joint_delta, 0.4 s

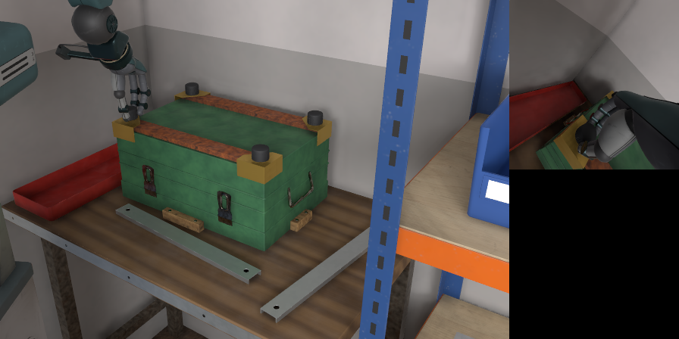R joints 15 51 126 -33 -1, 504 -102 203, -1 0 -100, 97 -25 -1, 22, tips 14 19 124, 21 59 125, 4 54 125. Torso joints 794. Base. Camera -583 -465 634, 88 9 -46, 9 -100 -1

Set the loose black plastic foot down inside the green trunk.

R500491504505500485t501510499i500495499m500498499 B500500500
